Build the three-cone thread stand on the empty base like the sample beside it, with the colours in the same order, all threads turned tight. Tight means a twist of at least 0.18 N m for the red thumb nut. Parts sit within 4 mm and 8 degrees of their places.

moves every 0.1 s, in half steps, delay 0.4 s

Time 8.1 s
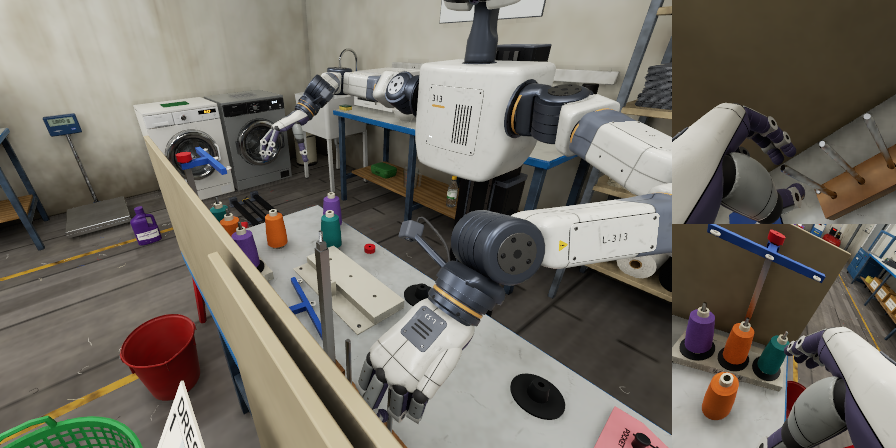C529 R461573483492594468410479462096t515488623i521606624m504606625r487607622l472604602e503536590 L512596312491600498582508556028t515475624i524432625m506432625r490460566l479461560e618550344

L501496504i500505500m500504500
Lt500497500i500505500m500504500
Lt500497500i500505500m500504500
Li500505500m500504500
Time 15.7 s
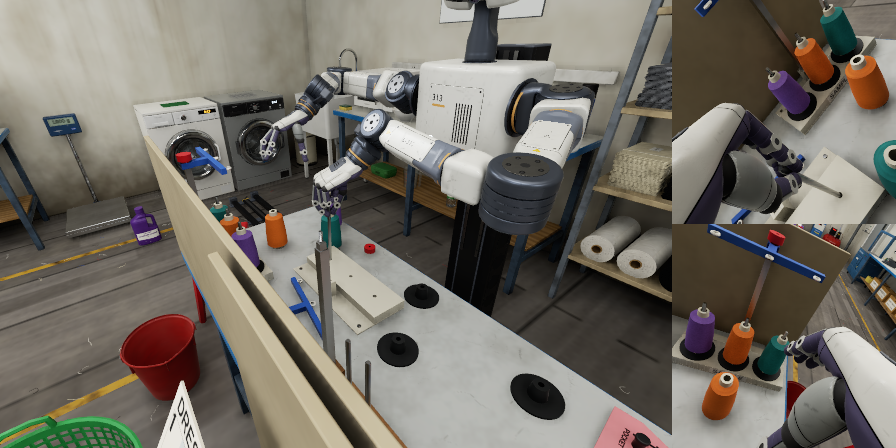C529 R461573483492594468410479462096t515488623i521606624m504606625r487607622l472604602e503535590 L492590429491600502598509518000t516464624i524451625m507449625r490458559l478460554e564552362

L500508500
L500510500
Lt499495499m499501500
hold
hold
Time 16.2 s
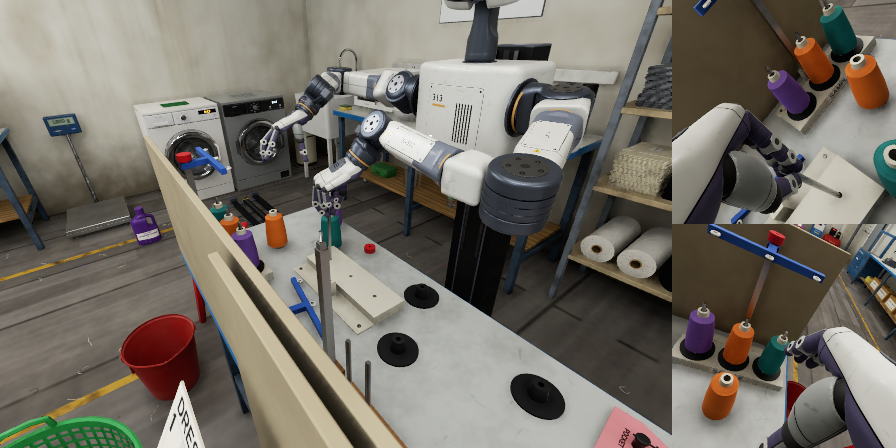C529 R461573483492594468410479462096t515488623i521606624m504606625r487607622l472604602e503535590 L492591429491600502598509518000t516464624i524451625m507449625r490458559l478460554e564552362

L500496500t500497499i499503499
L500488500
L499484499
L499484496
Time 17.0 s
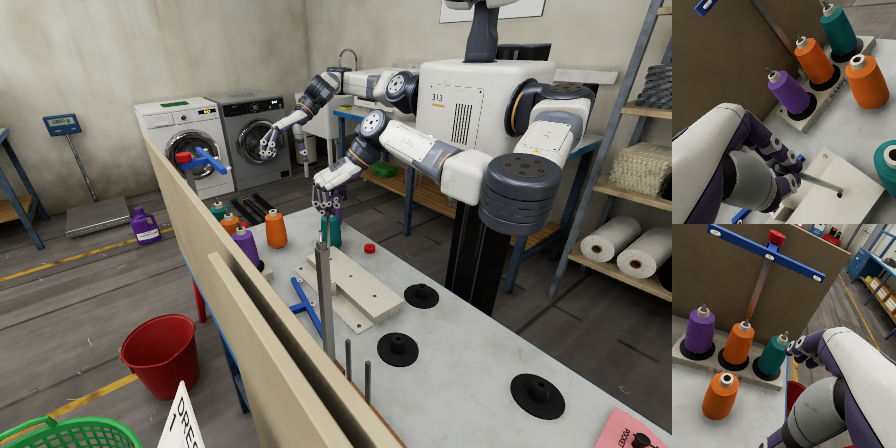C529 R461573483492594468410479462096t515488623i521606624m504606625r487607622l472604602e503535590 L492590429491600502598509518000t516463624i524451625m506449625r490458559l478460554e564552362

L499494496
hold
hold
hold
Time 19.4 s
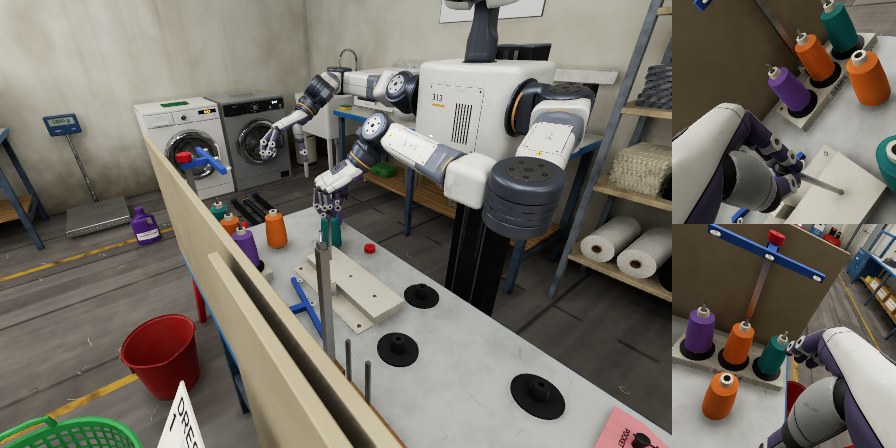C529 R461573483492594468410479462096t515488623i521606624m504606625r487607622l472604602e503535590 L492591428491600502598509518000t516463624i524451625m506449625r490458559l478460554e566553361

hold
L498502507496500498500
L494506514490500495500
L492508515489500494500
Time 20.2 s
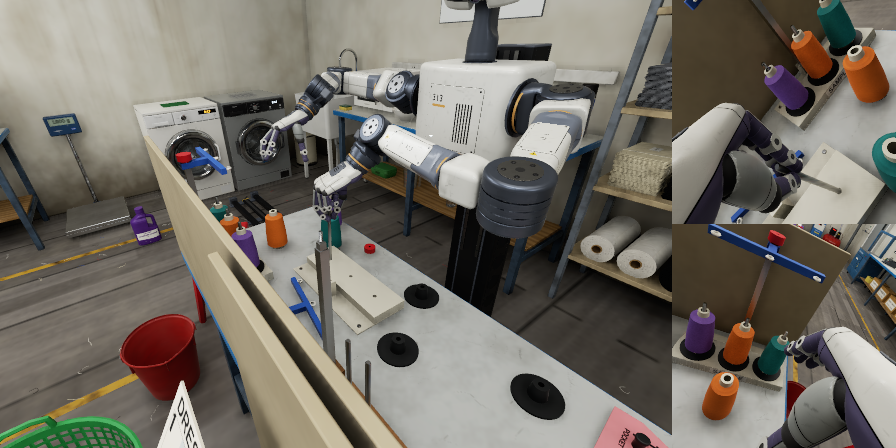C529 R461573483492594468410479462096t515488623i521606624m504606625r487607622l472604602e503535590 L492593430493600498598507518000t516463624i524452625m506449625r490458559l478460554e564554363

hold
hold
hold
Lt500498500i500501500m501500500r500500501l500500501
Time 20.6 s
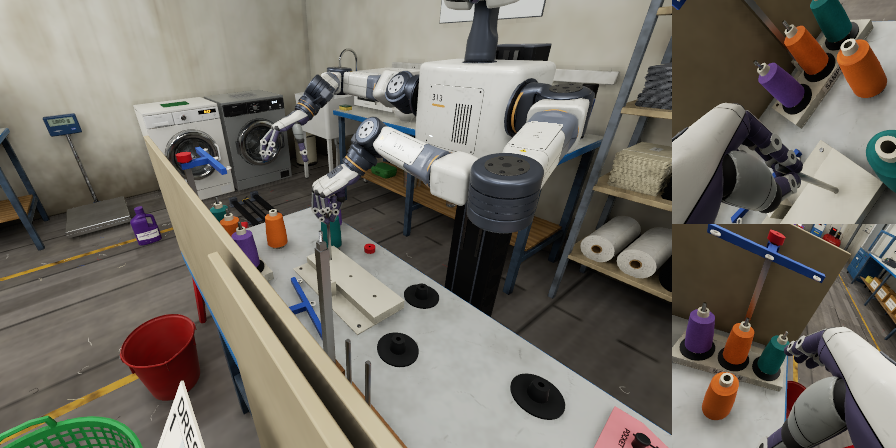C529 R461573483492594468410479462096t515488623i521606624m504606625r487607622l472604602e503535590 L491596431494600495598507517000t516463624i524451625m506449625r490458559l478460554e561553365

Lt500506501i502490502m501490501r500500502l500500502
Lt500515501i501480502m501481501l500500503
Lt500517500i500477501m500483500r500500502l500500503
Li499481499m500485500r500500502
Li499489498l500500502
Lm500495500r500500502
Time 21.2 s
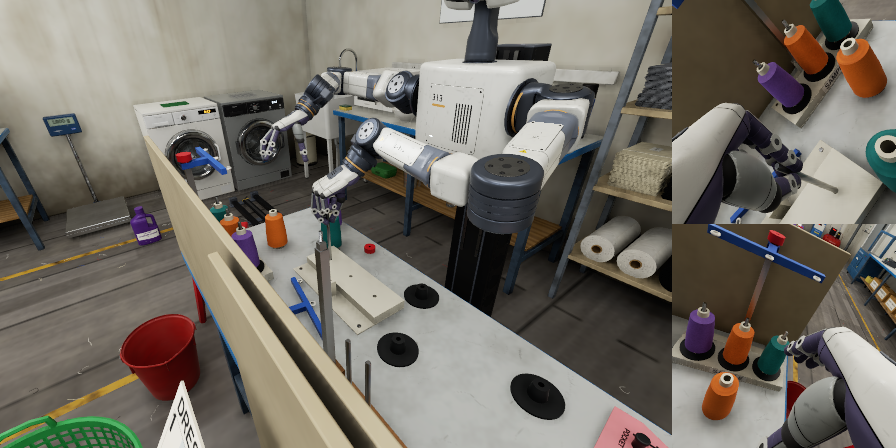C529 R461573483492594468410479462096t515488623i521606624m504606625r487607622l472604602e503535590 L491596431494600495598507517004t515465624i524449626m506444626r490458561l478460555e561553365

hold
Lr500500502l501501501
Lr500501501
Lr500501501
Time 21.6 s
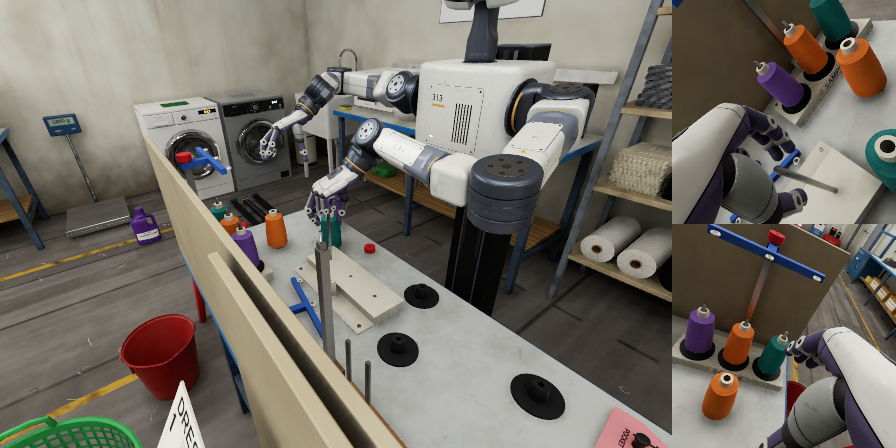C529 R461573483492594468410479462096t515488623i521606624m504606625r487607622l472604602e503535590 L491596431494600495598507517039t515480624i524426626m507426626r490458563l478460558e561553365

Lr500501501
hold
hold
hold
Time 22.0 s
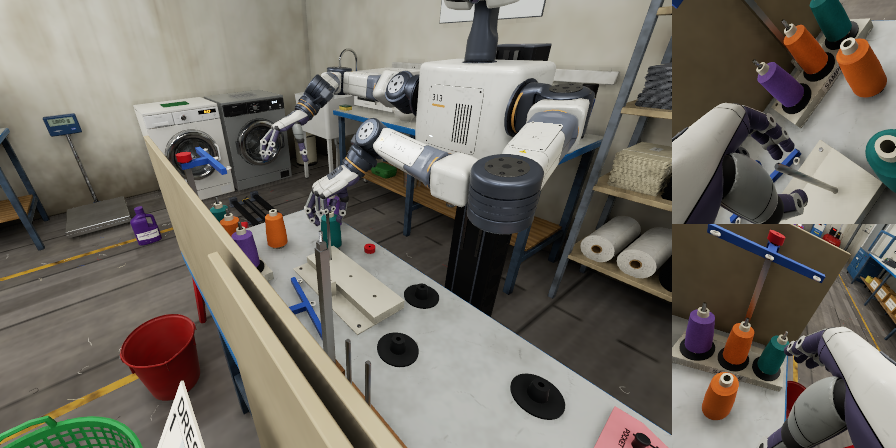C529 R461573483492594468410479462096t515488623i521606624m504606625r487607622l472604602e503535590 L491596431494600495598507517040t515481624i524425625m506426626r490459565l479461559e561553365

hold
L501488501
L503466503
L504450499
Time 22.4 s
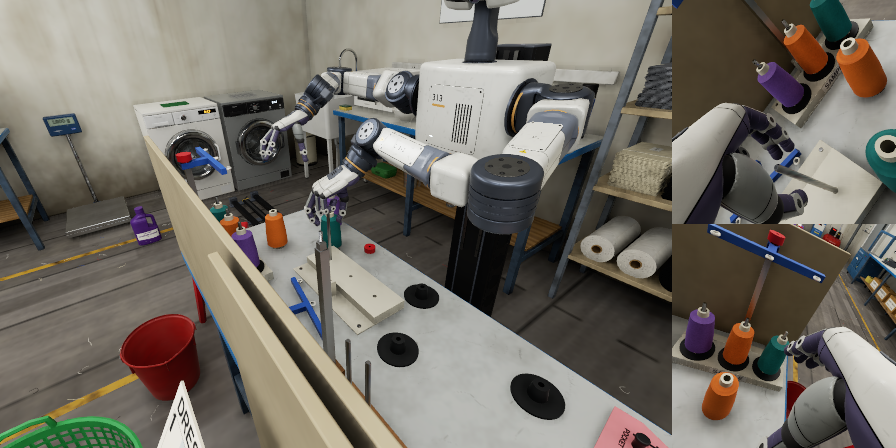C529 R461573483492594468410479462096t515488623i521606624m504606625r487607622l472604602e503535590 L491596431494600495598507517040t515481624i524425625m506426626r490460566l479461559e561553365

L507450490503498500500
L518464470507494502500
L532478440511490503500e561492451
L543492414513488505500
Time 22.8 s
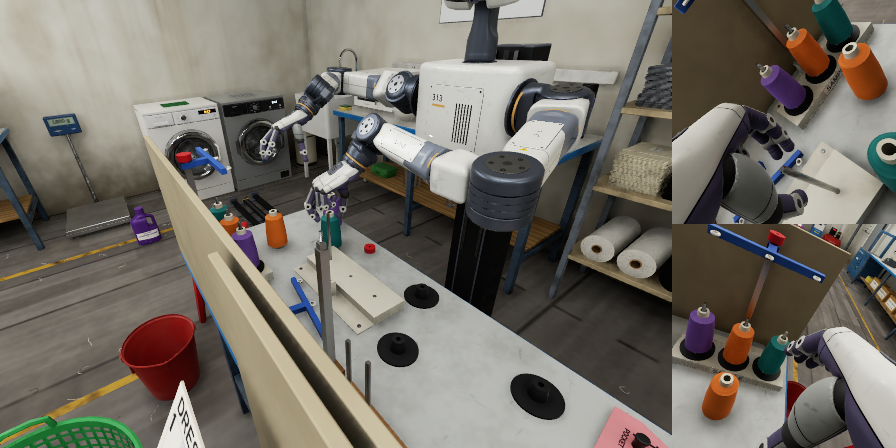C529 R461573483492594468410479462096t515488623i521606624m504606625r487607622l472604602e503535590 L492592431494600495598507517040t515481624i524425625m506426626r490460566l479461559e560552365

L549500397513486505500
L552510392514486503500
L552518392514486503500
L552528394513488505500e637512460
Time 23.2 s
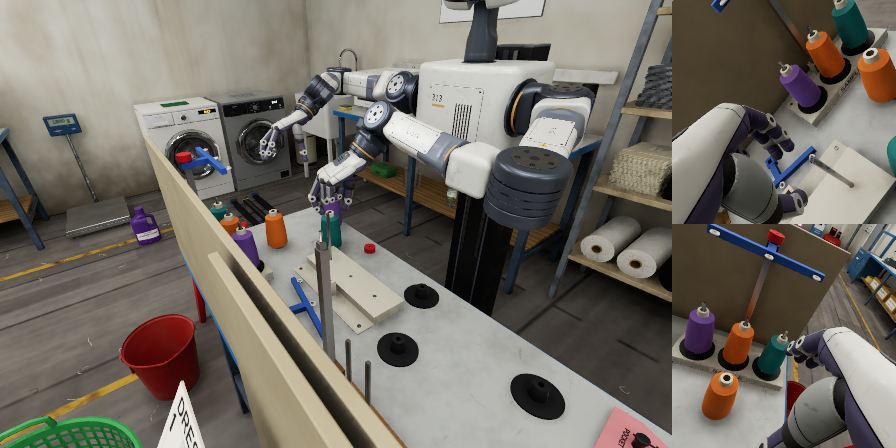C529 R461573483492594468410479462096t515488623i521606624m504606625r487607622l472604602e503535590 L496586424493600499597507522040t515481624i524425625m506426626r490460566l479461559e566549360

L549534397513486505500e636506470
L549542397514486506500e634506483
L548550401514486506500e626506492
L548558404512486508500
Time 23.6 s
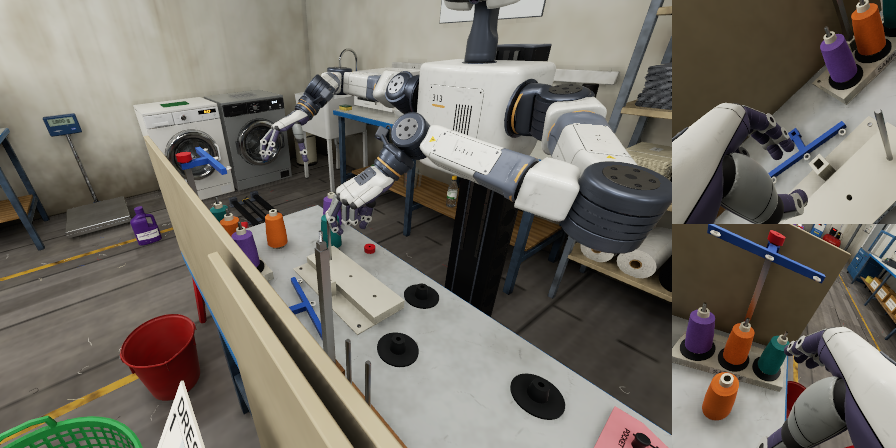C529 R461573483492594468410479462096t515488623i521606624m504606625r487607622l472604602e503536590 L506588403489599508594508532040t515481624i524425625m506426626r490460566l479461559e589552348

L546564406512486508500
L545568410512486508500
L542570412512486508500
L538570421511486506500
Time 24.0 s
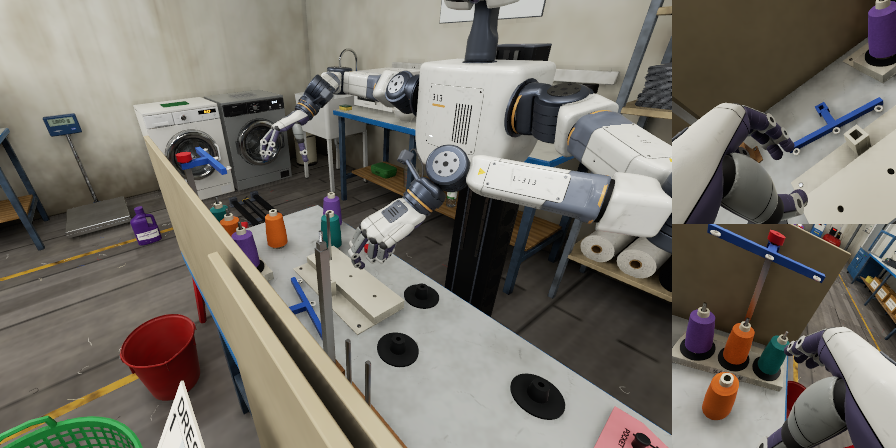C529 R461573483492594468410479462096t515488623i521606624m504606625r487607622l472604602e503535590 L515597384484597516591508541040t515481624i524425625m506426626r490460566l479461559e615553344

L532570432511488506500
L519564455508490506500
L502560485
L490554504
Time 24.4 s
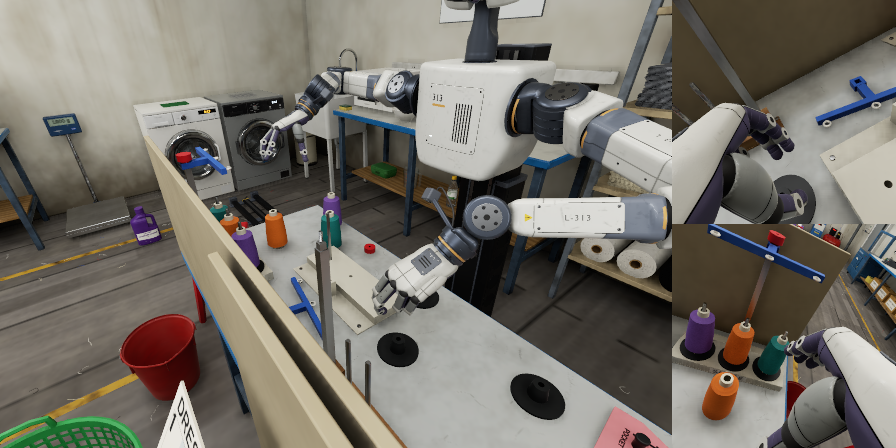C529 R461573483492594468410479462096t515488623i521606624m504606625r487607622l472604602e503535590 L523610366477595522586509550040t515481624i524425625m506425626r490460566l479461559e634554346

L487546512
L490532510e483516499
Le490504498
hold
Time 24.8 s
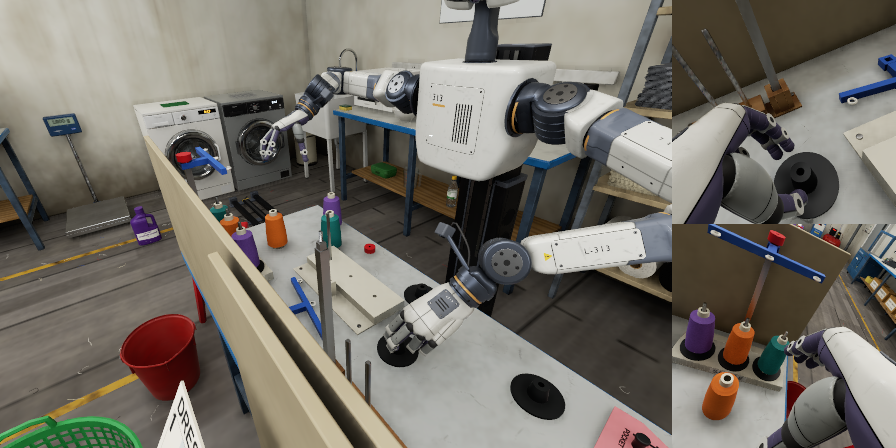C529 R461573483492594468410479462096t515488623i521606624m504606625r487607622l472604602e503535590 L526622359473593525583509555040t515481624i524425625m506425626r490460566l479461559e639555348

hold
Lt500494500i500506500m500507500
Lt500488500i500512500m500513500
Li500512500m500513500
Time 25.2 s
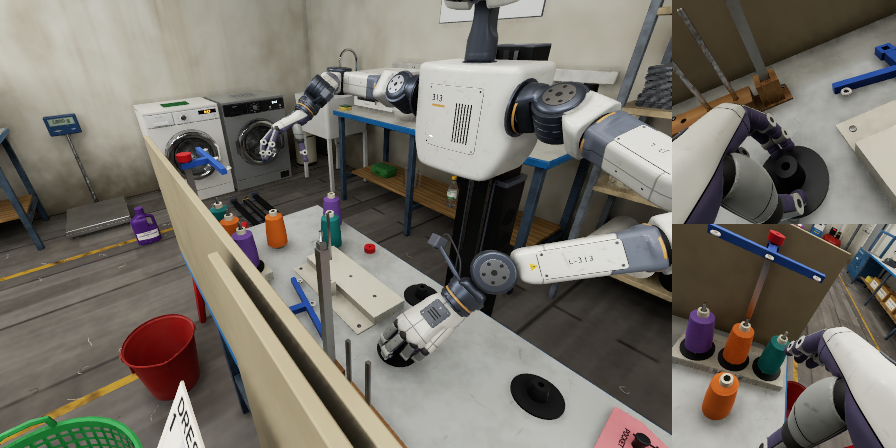C529 R461573483492594468410479462096t515488623i521606624m504606625r487607622l472604602e503535590 L524628361473593525583509555040t515481624i524425625m506425626r490460566l479461559e635559348

Lt500491500i500506500m500506500
Lt500500499i500501500m500502499
Lt500494498i499502499m500504498r500500499l500500499
Lt501489496i499505498m499507496r500500497l500500497
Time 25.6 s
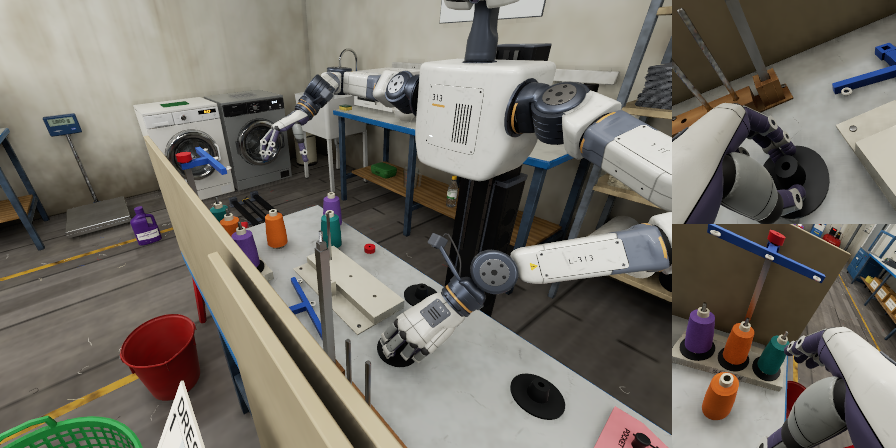C529 R461573483492594468410479462096t515488623i521606624m504606625r487607622l472604602e503535590 L524628361473593525583509555025t515474624i524433626m507434626r490460566l479461559e635559348

Lt501485496i499506498m499508497l501500497
L500496500r500500497
L499480501m500508497r500500497l501499498
L497460506i499506498l500500498
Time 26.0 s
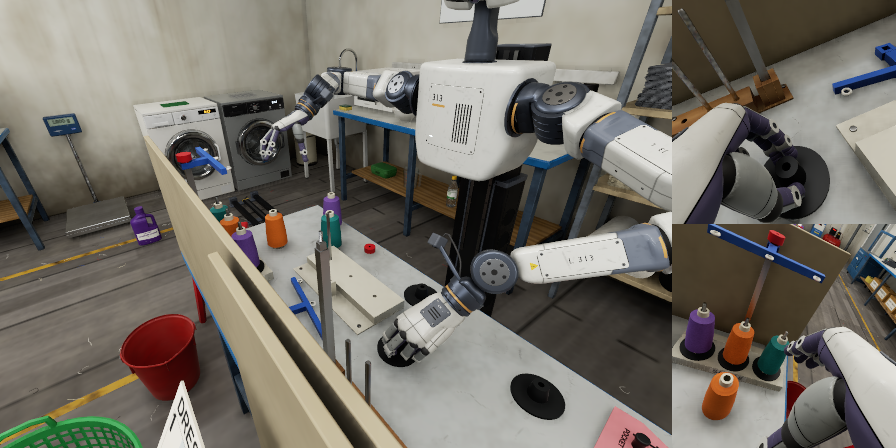C529 R461573483492594468410479462096t515488623i521606624m504606625r487607622l472604602e503535590 L524628361473593525583509555023t515473624i524436625m507435626r490460565l479461559e635559348

L488444525500504500500r500500497l500500498
L478436547500506500500r500500497l500500498
L466430569500508500500
L460430581501508499500i499505499r499499498l500499498
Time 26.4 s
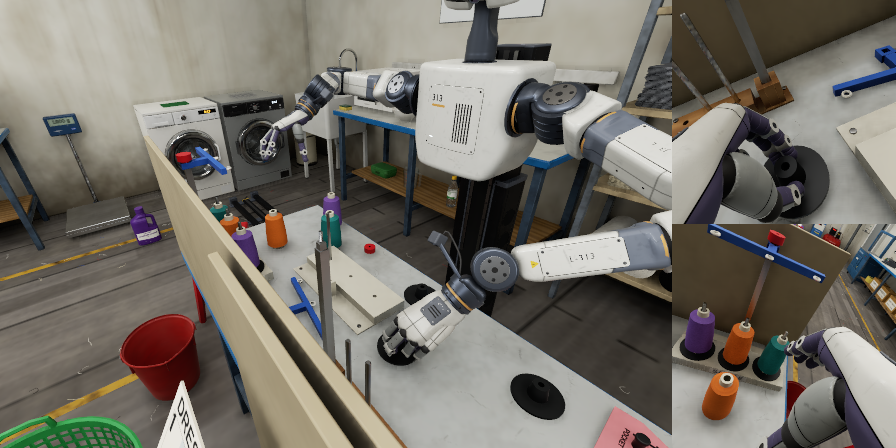C529 R461573483492594468410479462096t515488623i521606624m504606625r487607622l472604602e503535590 L524625361473593525583509555021t516472624i524437625m506436626r491460561l479460556e636558348

L457430589503510500500
L457430592500510500500e431500490
L457432589500508500500t500486496r500499499l500499499e422500493
L457432589500508500500e412496497
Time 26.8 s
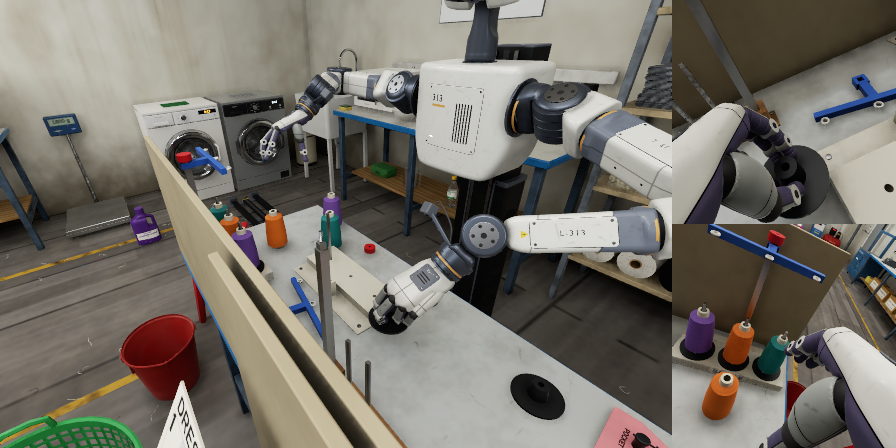C529 R461573483492594468410479462096t515488623i521606624m504606625r487607622l472604602e503535590 L520613370474593526585509552021t516472624i524437625m506436625r491460559l479460553e633557347

L457432589500510500500e408496501
L457432592500510500500r500499499l500499499e401488505
L455434590500510500500
R500500500 L457438589500508500500
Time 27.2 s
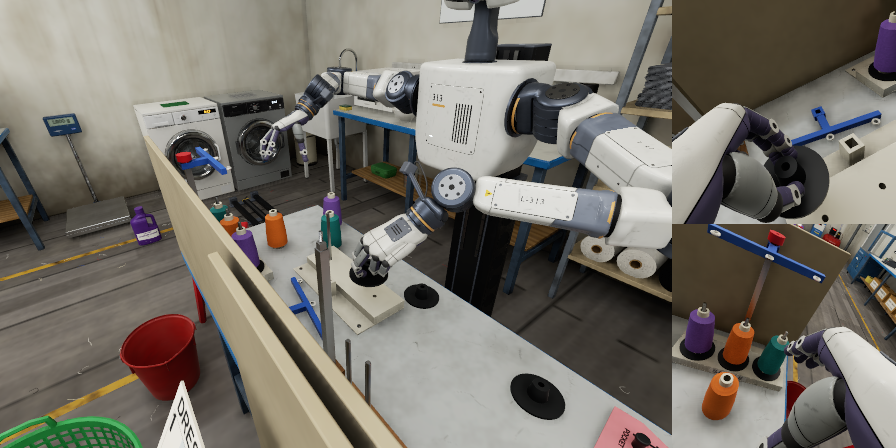C529 R461573483492594468410479462096t515488623i521606624m504606625r487607622l472604602e503535590 L511599388476593528588509547021t515472624i524437625m506436625r490459557l478459552e620557345

L463452578500508500500
L471472560501506501500
L483500535501506501500
L492518515
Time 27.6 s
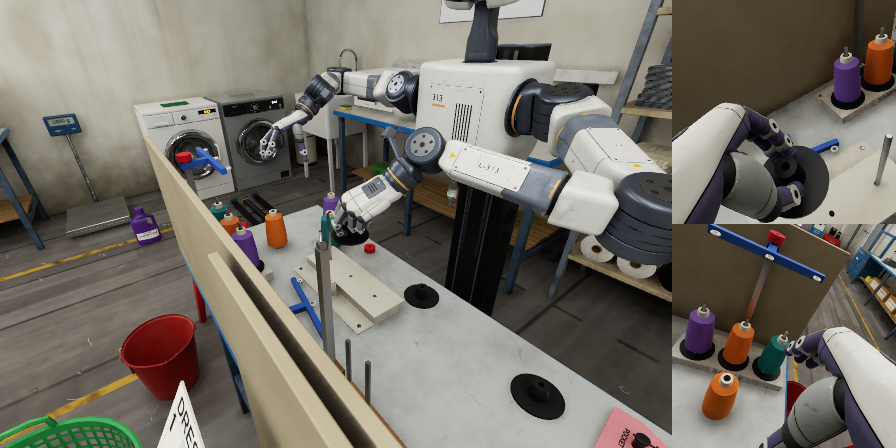C529 R461573483492594468410479462096t515488623i521606624m504606625r487607622l472604602e503535590 L503586406478593529591509541021t515472624i524437625m506436625r490458556l478458551e601555346

L500520503
hold
L500502500
hold
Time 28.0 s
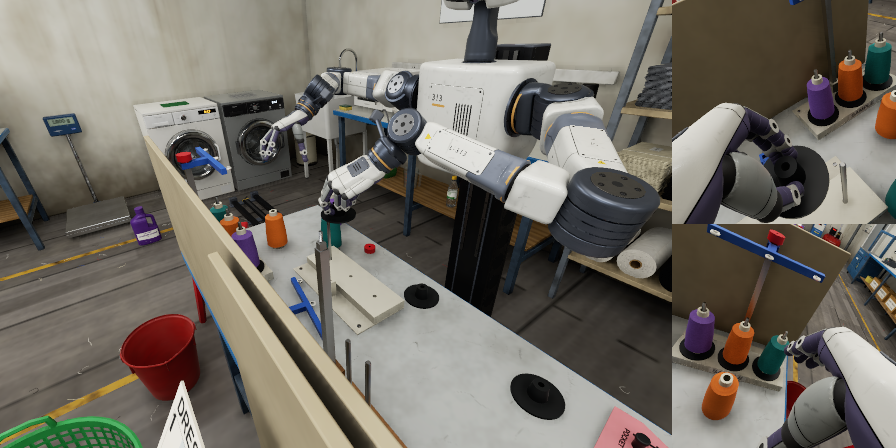C529 R461573483492594468410479462096t515488623i521606624m504606625r487607622l472604602e503536590 L498582417479593530592509537021t515472624i524437625m506436625r490458556l478458551e587555350

hold
L491500517
L483502535499500499500
L475502553e441496525
L474502557497500500500
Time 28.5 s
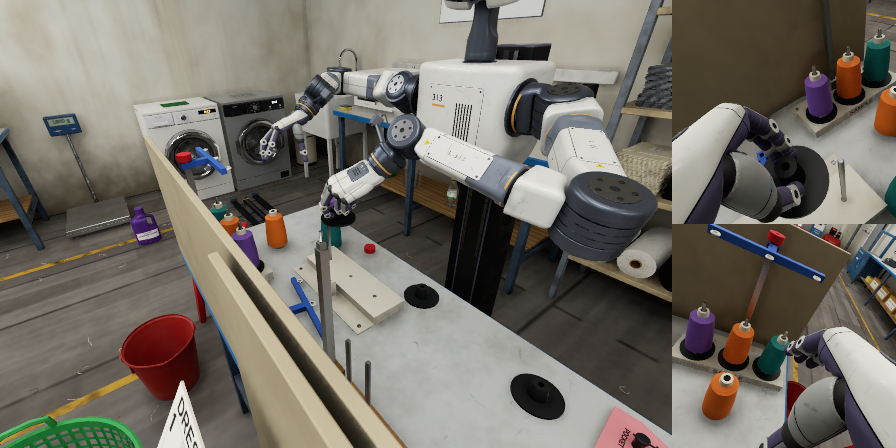C529 R461573483492594468410479462096t515488623i521606624m504606625r487607622l472604602e503535590 L498584417479593531592509537021t515472624i524437625m506436625r490458556l478458551e587556350

L475504550
L482508536
L491508519
L497510508
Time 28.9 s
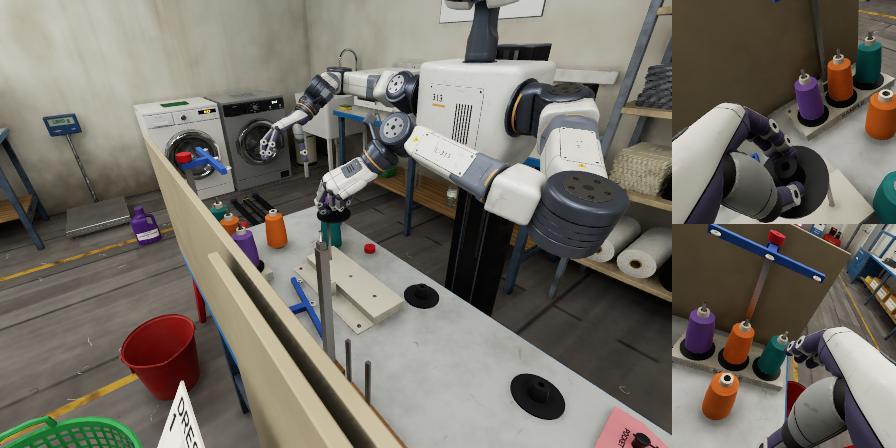C529 R461573483492594468410479462096t515488623i521606624m504606625r487607622l472604602e503535590 L494584424479593530593509537021t515472624i524437625m506436625r490458556l478458551e581557353

L500512503
L500514500
L500512500499500499500
L501512499
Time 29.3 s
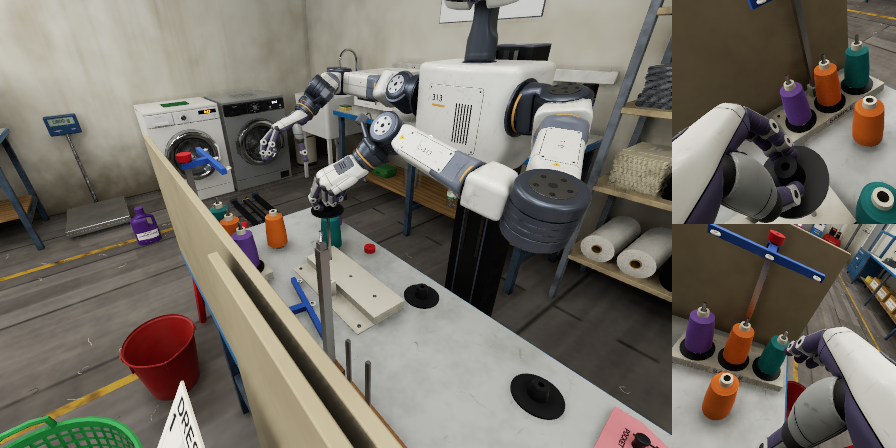C529 R461573483492594468410479462096t515488623i521606624m504606625r487607622l472604602e503536590 L491586430479593529592509537021t515472624i524437625m506436625r490458556l478458551e572557357

L500508500
hold
hold
hold
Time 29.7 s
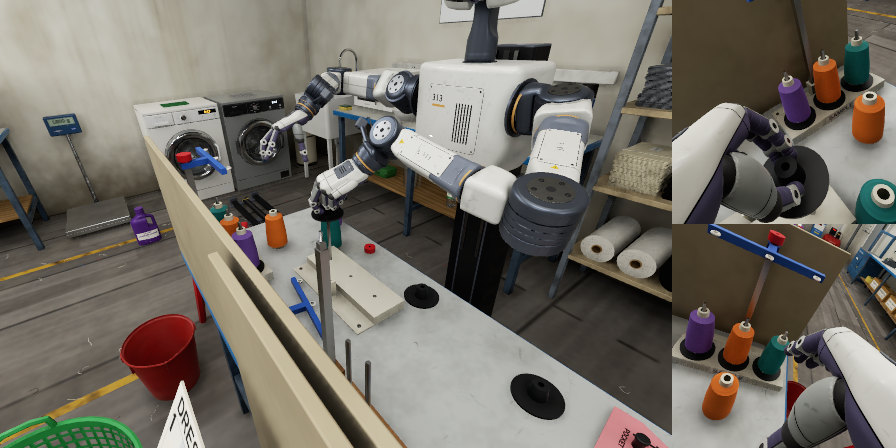C529 R461573483492594468410479462096t515488623i521606624m504606625r487607622l472604602e503535590 L491588430479593529592509537021t515472624i524437625m506436625r490458556l478458551e572559358

L500518500
L500538500
L501560499
L500568497e514534503
L500574497e515536505
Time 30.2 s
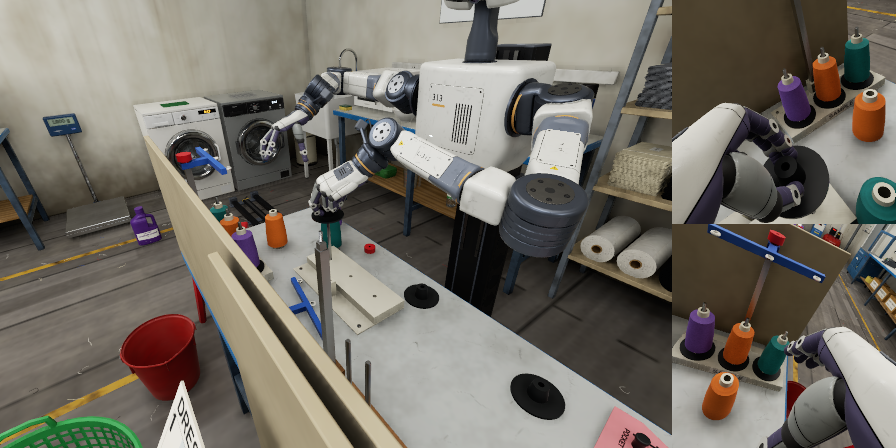C529 R461573483492594468410479462096t515488623i521606624m504606625r487607622l472604602e503535590 L491589430479594529592509537021t515472624i524437625m506436625r490458556l478458551e572559358

L500574500e514534506
L501576501
L500574500
L500560500
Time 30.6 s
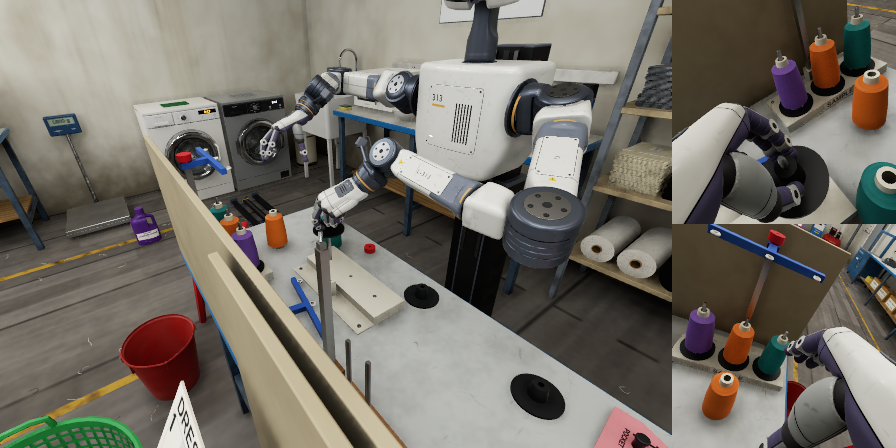C529 R461573483492594468410479462096t515488623i521606624m504606625r487607622l472604602e503536590 L491601430480594529593509537021t515472624i524437625m506436625r490458556l478458551e574565359

L500544500
L500532500
L500524500
L500514500
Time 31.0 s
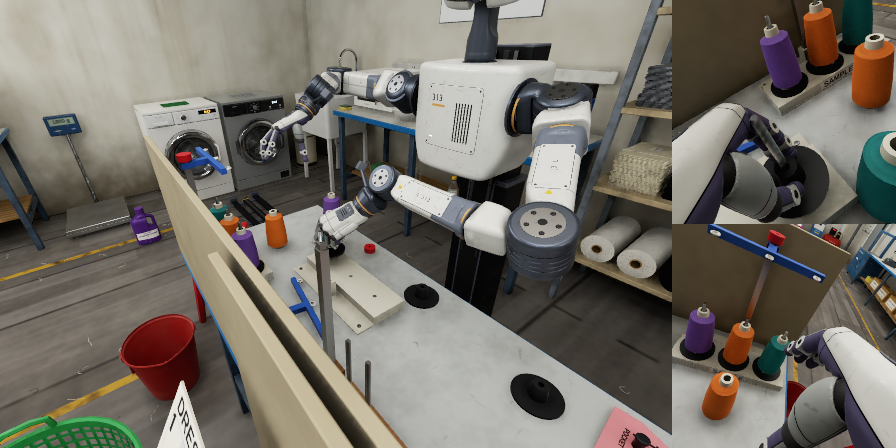C529 R461573483492594468410479462096t515488623i521606624m504606625r487607622l472604602e503535590 L491615430480594529593509537021t515472624i524437625m506436625r490458556l478458551e577572360

hold
hold
hold
Lt500490498i500504499m500506498r500499500
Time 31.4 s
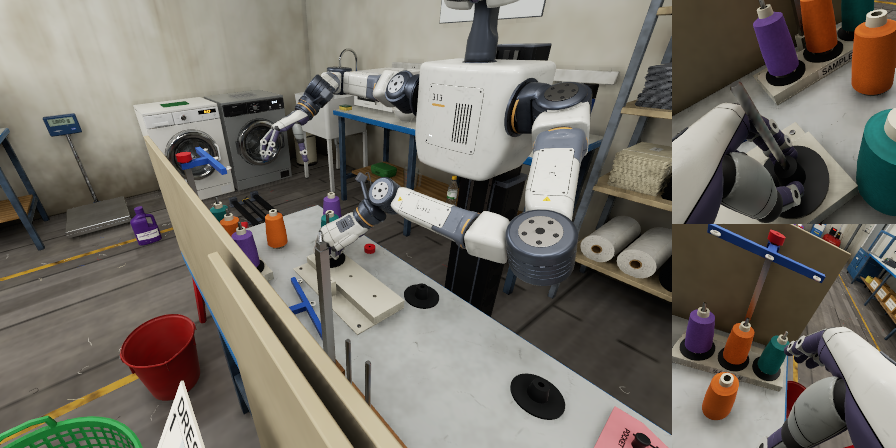C529 R461573483492594468410479462096t515488623i521606624m504606625r487607622l472604602e503535590 L491621430480594529592509537021t515472624i524437625m506436625r490458556l478458551e579577362

Lt500496499i500501499m500502499r500499500
Lt500501500i500499500m500499500r500501500
Lt500503500i500497500m500497500r500501500
Lt500505500i500495500m500495500
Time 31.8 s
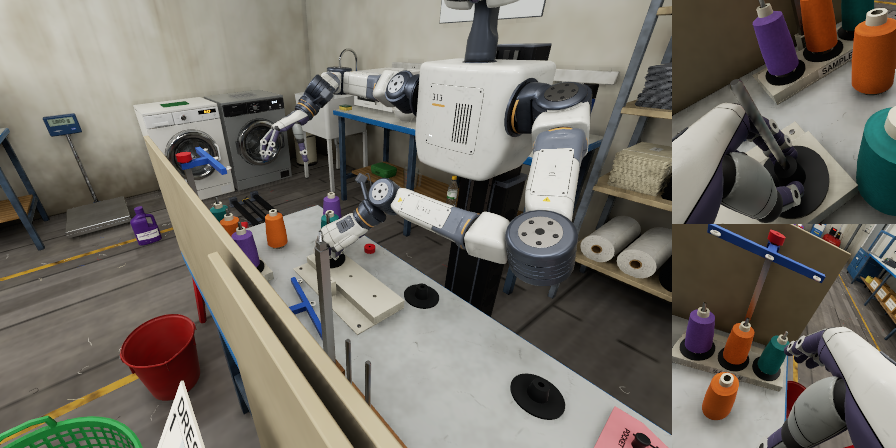C529 R461573483492594468410479462096t515488623i521606624m504606625r487607622l472604602e503535590 L491622430479594529592509537021t515472624i524437625m506436625r490458556l478458551e579577362

Lt500509500i500489500m500490499r500501504l500502503
Lt500506500i500492500m500492500l501503505
Lt500503500m500495500r500501507l500501503
Lm500499500r500501505l501501505
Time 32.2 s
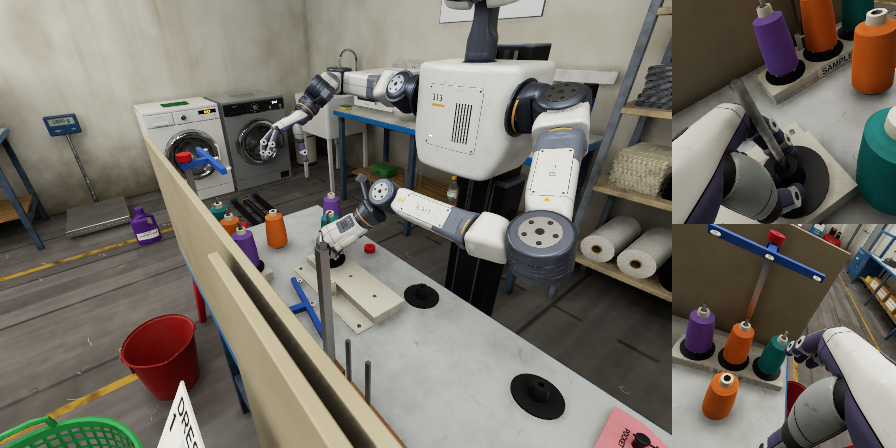C529 R461573483492594468410479462096t515488623i521606624m504606625r487607622l472604602e503535590 L491622430480594529592509537026t515474624i524435625m506434626r490458556l478458551e579577362

Lr500501504
L501496499l501501504
L505478493r500500502l500500502e502484490
L511454482e506468480
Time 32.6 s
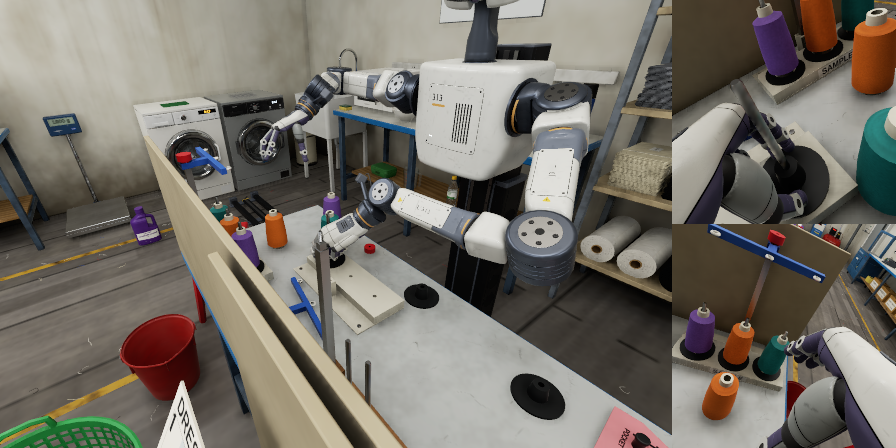C529 R461573483492594468410479462096t515488623i521606624m504606625r487607622l472604602e503535590 L491622430480594529592509537041t515481624i524426625m506425625r490459562l478460555e579577362

L521430461497496500500e518452467
L533422442494494497500e533444459
L540424422492494497500e550440454
L543440408492494494500e566440453
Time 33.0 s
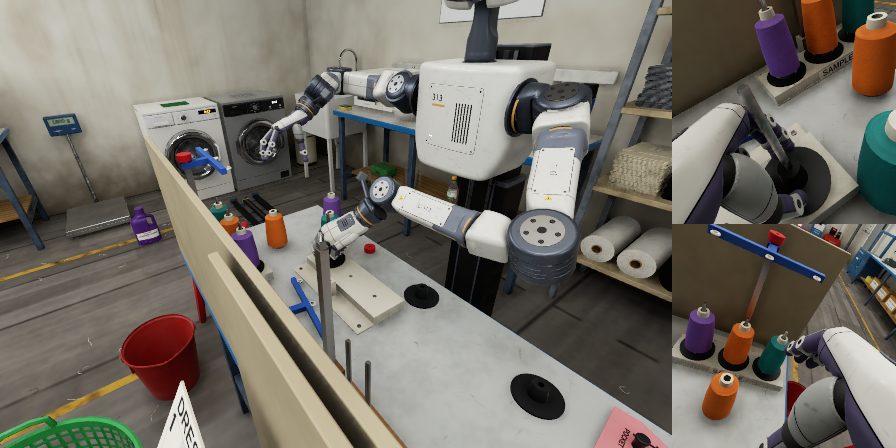C529 R461573483492594468410479462096t515488623i521606624m504606625r487607622l472604602e503535590 L492619429479593529593509537040t515481624i524426625m506425625r490460565l479461559e579576361

L545452398493494495500
L545458396493494495500
L545462393492494497500
L541466394492494497500
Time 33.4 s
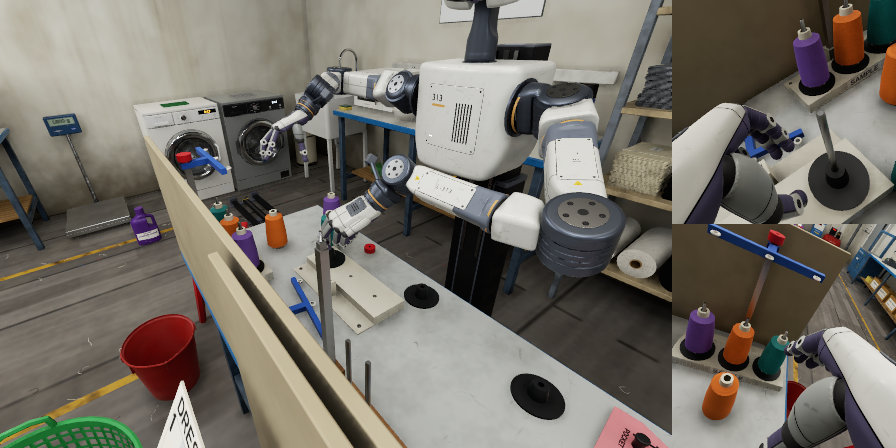C529 R461573483492594468410479462096t515488623i521606624m504606625r487607622l472604602e503535590 L498605417480595524591509540040t515481624i524426625m506425625r490460566l479461559e585566354

L535468391493494495500e581456485
L528468389492492494500e571454489
L521466385492492494500
L513466387493494495500
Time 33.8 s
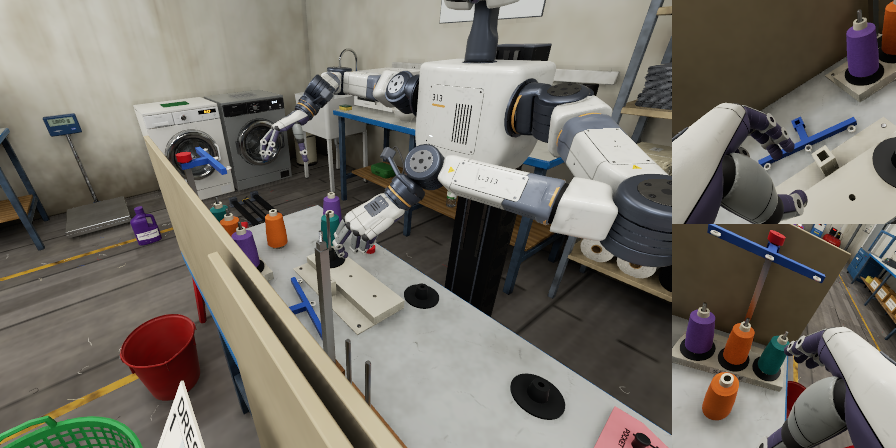C529 R461573483492594468410479462096t515488623i521606624m504606625r487607622l472604602e503535590 L507597396481596519590509543040t515481624i524426625m506425625r490460566l479461559e602556346

L505466384492494497500
L499466384492494497500
L492468385493494495500
L488470383493492495500
